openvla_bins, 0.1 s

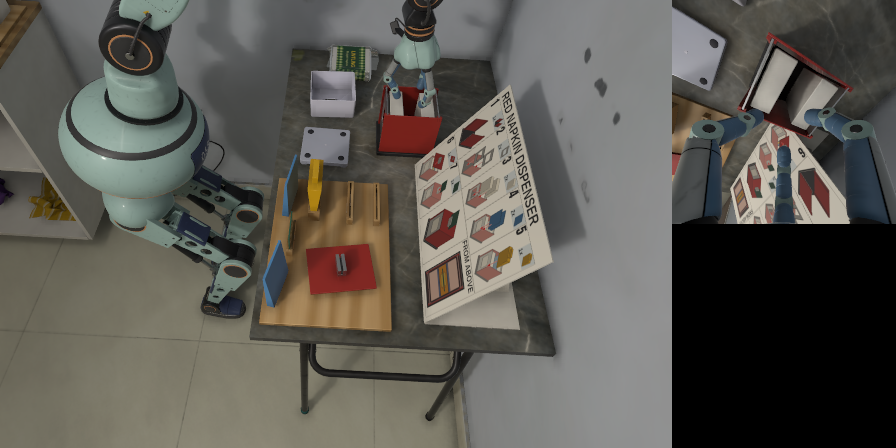R 175 -296 1095, 5 58 81, 100 1 -7, 54, tips 0 -35 147, 30 17 147, -30 17 147. Base. Camera 901, 4 -57 -82

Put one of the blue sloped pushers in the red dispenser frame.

128 128 128 128 128 128 210 128 117 127 139 134 127 118 134 127 128 128 128
